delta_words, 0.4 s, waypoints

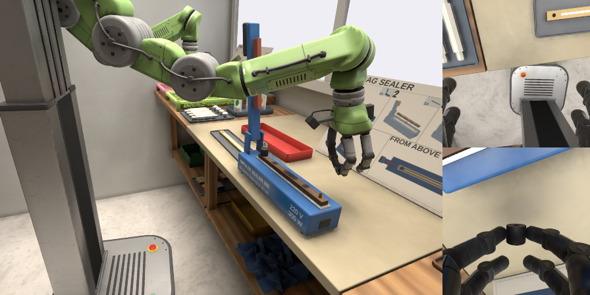R 300 271 556, 21 98 2, -10 0 99, 19, tips 19 -17 147, 18 17 147, -18 15 146, -18 -17 146. L -115 212 1074, 0 100 0, 22 0 -97, 126, tips 18 74 147, 18 -74 147, -18 -74 147, -18 74 147. Base. Camera 381, 1 39 92, 100 -3 0

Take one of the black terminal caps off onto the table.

R right 33 down 25 away 28 cw 14 tipright 21 close 3t500502499i500499500m500500500r500501500 L right 0 tipaway 0 B500500500
